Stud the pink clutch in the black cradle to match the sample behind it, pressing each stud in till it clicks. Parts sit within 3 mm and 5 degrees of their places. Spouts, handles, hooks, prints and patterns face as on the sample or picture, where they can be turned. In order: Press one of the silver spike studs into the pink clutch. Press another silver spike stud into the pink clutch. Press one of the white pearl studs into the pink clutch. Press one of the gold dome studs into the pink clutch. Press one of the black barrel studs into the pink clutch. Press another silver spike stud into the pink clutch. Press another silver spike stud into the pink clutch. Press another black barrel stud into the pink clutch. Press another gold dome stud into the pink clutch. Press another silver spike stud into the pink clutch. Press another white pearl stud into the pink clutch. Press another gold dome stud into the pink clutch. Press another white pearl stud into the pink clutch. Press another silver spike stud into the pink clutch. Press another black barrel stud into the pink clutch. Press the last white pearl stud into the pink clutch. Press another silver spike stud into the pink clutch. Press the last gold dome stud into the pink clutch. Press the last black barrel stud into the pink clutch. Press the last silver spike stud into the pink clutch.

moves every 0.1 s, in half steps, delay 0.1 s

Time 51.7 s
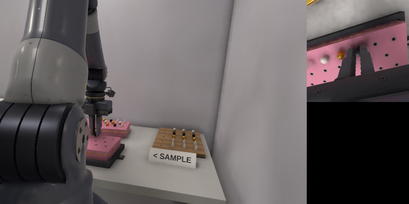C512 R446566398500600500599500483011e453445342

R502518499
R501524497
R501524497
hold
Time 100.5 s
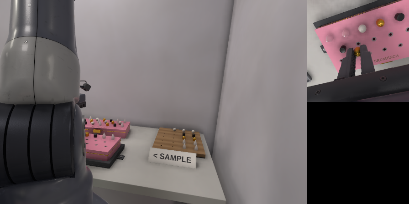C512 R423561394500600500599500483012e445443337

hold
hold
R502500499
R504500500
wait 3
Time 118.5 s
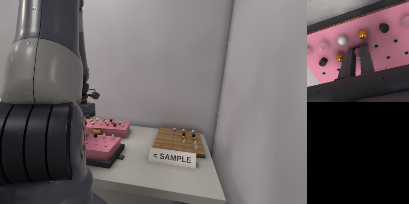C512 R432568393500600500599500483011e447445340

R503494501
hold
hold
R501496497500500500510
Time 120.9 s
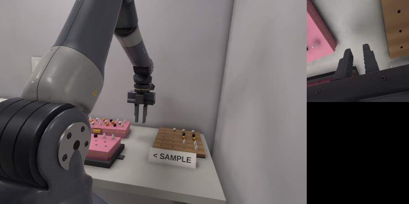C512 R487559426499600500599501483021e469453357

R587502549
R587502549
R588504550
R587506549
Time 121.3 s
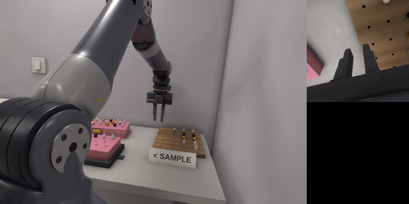C512 R507560438499600500599501483021e479463366

R583516544
R574526540
R553532531
R531530515
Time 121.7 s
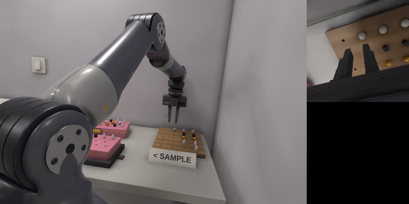C512 R524565448499600499599501483021e489477375

R512516505
R503504501
hold
hold
hold
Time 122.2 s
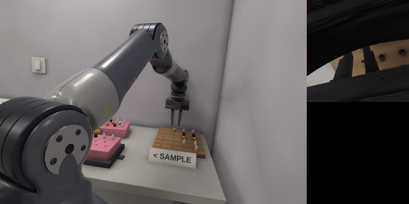C512 R526568449500600500599500483021e492482377

R501498497
hold
R498498496
R498498496
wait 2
R499514498
R499530498
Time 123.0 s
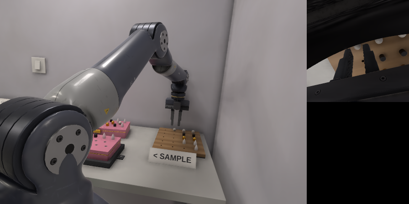C512 R526568449500600500599500483021e492482377

R499532498
R499524498
R499512498
hold
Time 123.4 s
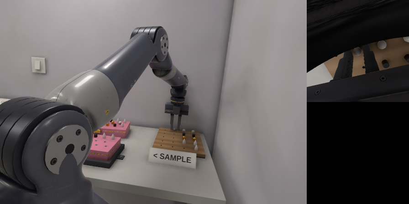C512 R526575449500600500599500483021e492484379

hold
R501498497500500500479
hold
hold
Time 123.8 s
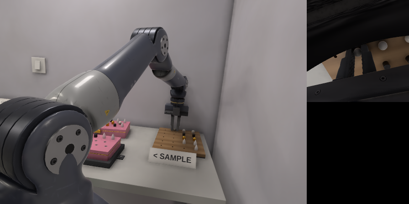C512 R526575449500600500599500483014e492485379

hold
R499488498
R499468498
R494440494
R486416487
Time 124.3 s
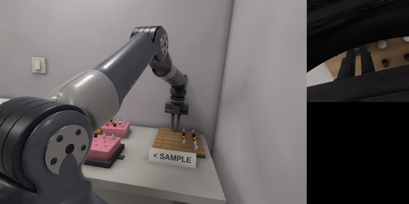C512 R526572449500600500599500483013e492483378

R464420474
R435450455
R415478443
R411492439
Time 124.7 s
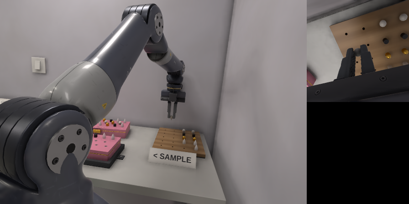C512 R518558444500600500599500483013e486470371

R411498439
R408498438
R408498438
R410498437
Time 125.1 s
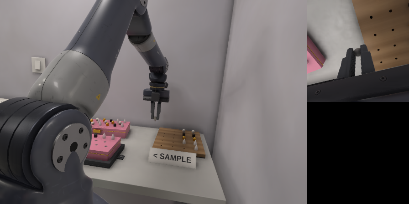C512 R498557430500600500599500483013e475457360

R410498437
R408498438
R408498438
R411498439
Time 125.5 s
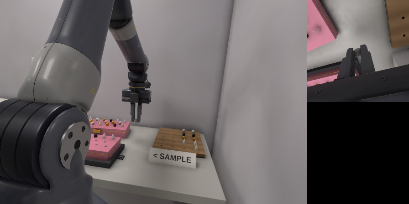C512 R478557417500600500599500483013e465448350

R411498439
R411498439
R411500439
R411502439
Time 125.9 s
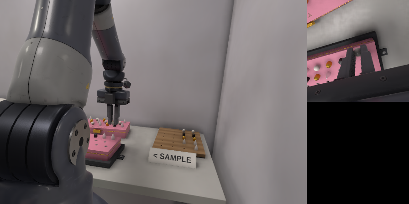C512 R458557403501600500599499483013e457443339

R424506447
R446512463
R469516480
R489514492
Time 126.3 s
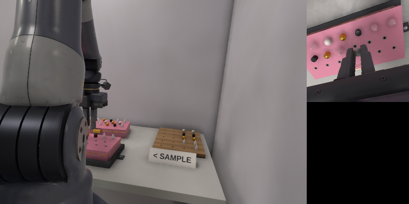C512 R442558392501600500599499483013e452441332

R499510498
hold
hold
hold
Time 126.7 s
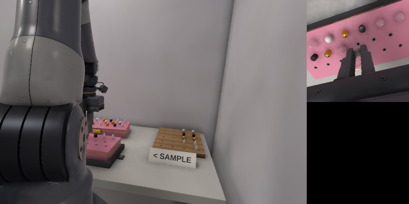C512 R440561391500600500599500483013e452442334

hold
hold
R503500501
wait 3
R502510499
R502522499
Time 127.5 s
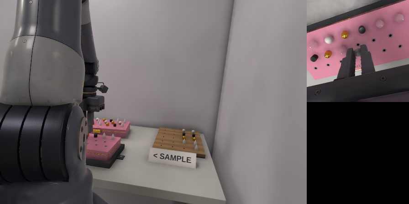C512 R440561392500600500599500483013e452442334

R500524500
R500520500
R502520499
R501520497
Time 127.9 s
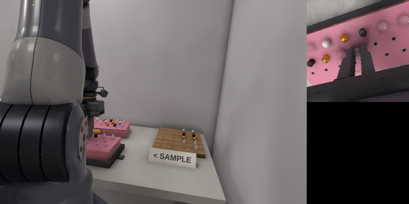C512 R440566392500600500599500483013e451443338

R502520499
R502524499
hold
hold
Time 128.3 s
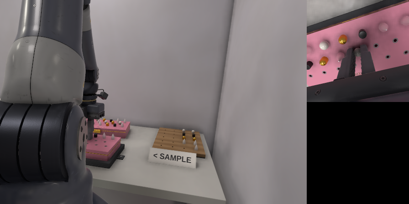C512 R440567392500600500599500483013e451444339

R501508497
R501498497
R501494497
R502492499
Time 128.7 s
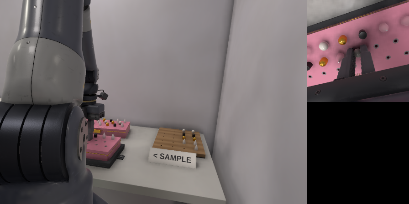C512 R440568392500600500599500483013e451444339

hold
hold
hold
R499496498501500502510
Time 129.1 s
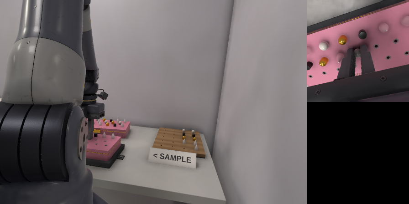C512 R440567392500600500599500483013e451444339

R499496498501500502509
hold
hold
R502490499
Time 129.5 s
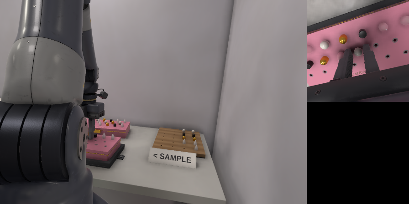C512 R440567392500600500599500483022e451443339

R502472499
R515458503
R540452511
R564462518
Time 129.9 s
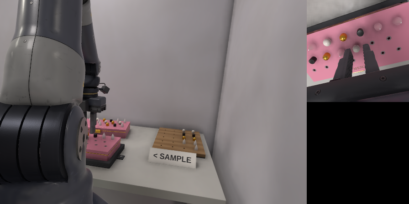C512 R442560393500600500599500483022e452442335

R585484527
R597502532499500498500
R600506535
R598506531
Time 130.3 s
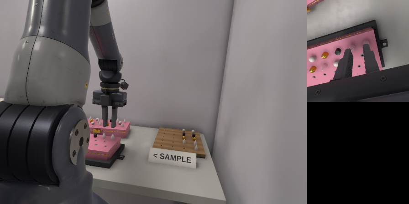C512 R461557399499600500599501483022e457442335

R598506531
R599506533
R599506533
R597506532
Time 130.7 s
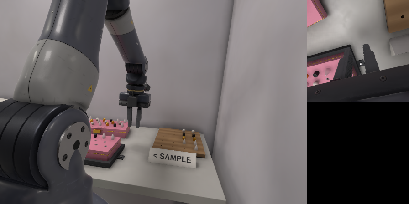C512 R482559407499600500599501483022e465445343

R597506532
R596504531
R597504530
R597504532
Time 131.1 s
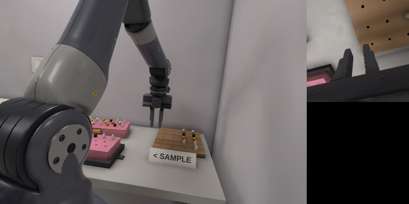C512 R504560414499600500599501483022e475451351

R598506534
R594512532
R589522527
R573530522
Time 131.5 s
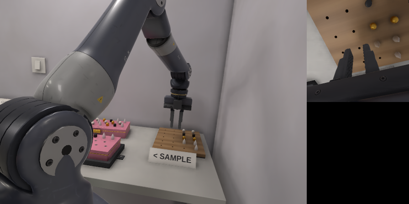C512 R525562422499600500599501483022e487460358

R546532514
R522524507
R505512502
hold
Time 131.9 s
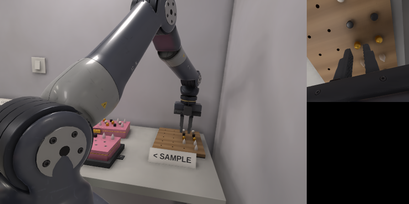C512 R534568425499600500599501483022e494468364

hold
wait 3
R498498496
hold
hold
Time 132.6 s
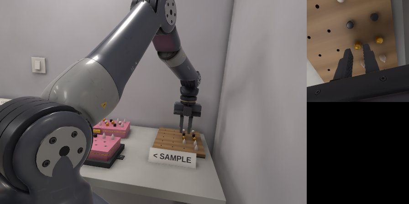C512 R533569425500600500599500483022e494468364

hold
R499512498
R499528498
R499532498
R499524498
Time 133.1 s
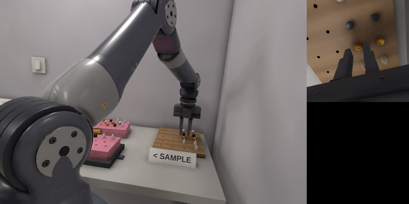C512 R533572425500600500599500483022e495469365

R499512498
hold
hold
R499498498502500499478
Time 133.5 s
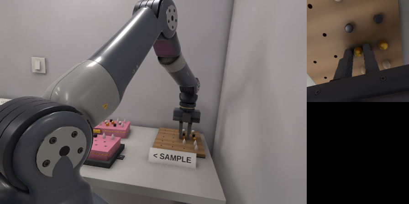C512 R533575425500600500599500483022e495470366

hold
hold
hold
R499494498
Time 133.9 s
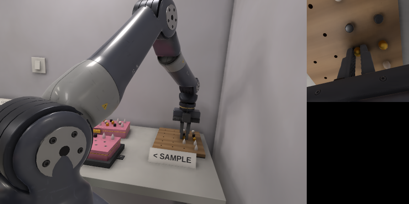C512 R533575425500600500599500483012e495470365

R499476498
R498454496
R489428492
R473416487
